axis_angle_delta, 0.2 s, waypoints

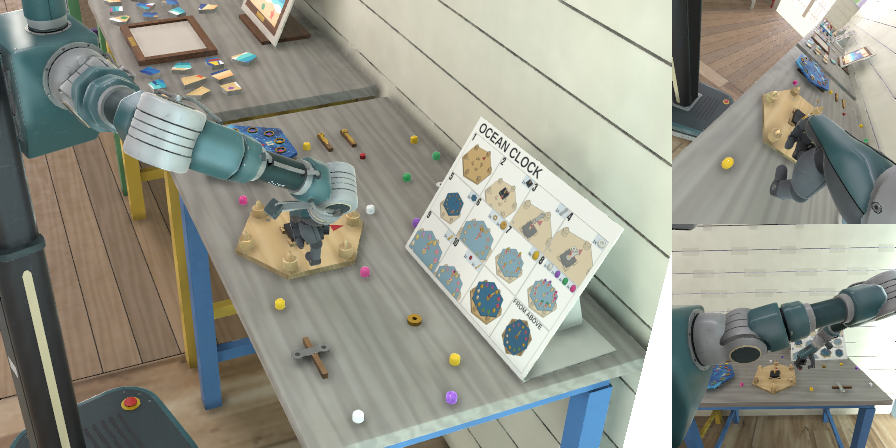R 304 -436 83, -1 -1 -100, 25 97 -1, 15, tips 17 25 105, 18 66 106, 6 43 73, -10 40 65, -21 39 59. Base. Camera -461 -1565 1049, 50 67 -55, 81 -59 0

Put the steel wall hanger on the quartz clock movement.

position: -3.1 -4.8 -0.8; rotation: -1.00 0.01 -0.01 0.6; gripper: 1.6; thumb: 0.1 0.0 0.0; index: 0.0 0.0 0.1; middle: 0.0 0.1 0.1; ring: -0.1 0.0 0.1; little: 0.0 0.0 0.1
base: 0.0 0.0 0.0
